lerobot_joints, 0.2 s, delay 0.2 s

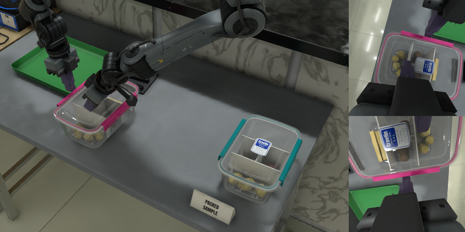R joints 9 44 -72 95 -36 -42 -10, 182 -194 904, -5 11 -99, 92 40 0, 0. L joints -27 3 -36 85 -4 -34 -30, 177 -68 915, 23 -48 -85, -90 -44 0, 0. Torso joints 756. Base. Camera 542 855 1778, -43 -59 -69, -81 59 1
{"right_j1.pos": 8.7, "right_j2.pos": 44.3, "right_j3.pos": -71.6, "right_j4.pos": 94.8, "right_j5.pos": -35.8, "right_j6.pos": -42.1, "right_j7.pos": -9.6, "right_grip.pos": 0, "left_j1.pos": -27.2, "left_j2.pos": 2.8, "left_j3.pos": -36.2, "left_j4.pos": 85.3, "left_j5.pos": -4.2, "left_j6.pos": -34.0, "left_j7.pos": -30.3, "left_grip.pos": 0, "t1.pos": 755.8, "forward.pos": 0.0, "left.pos": 0.0, "turn_left.pos": 0.0}

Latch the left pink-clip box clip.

{"right_j1.pos": 9.1, "right_j2.pos": 47.1, "right_j3.pos": -70.1, "right_j4.pos": 97.5, "right_j5.pos": -38.7, "right_j6.pos": -40.1, "right_j7.pos": -8.1, "right_grip.pos": 0, "left_j1.pos": -27.6, "left_j2.pos": 3.0, "left_j3.pos": -36.5, "left_j4.pos": 86.7, "left_j5.pos": -3.9, "left_j6.pos": -35.0, "left_j7.pos": -30.3, "left_grip.pos": 0, "t1.pos": 755.2, "forward.pos": 0.0, "left.pos": 0.1, "turn_left.pos": 0.0}
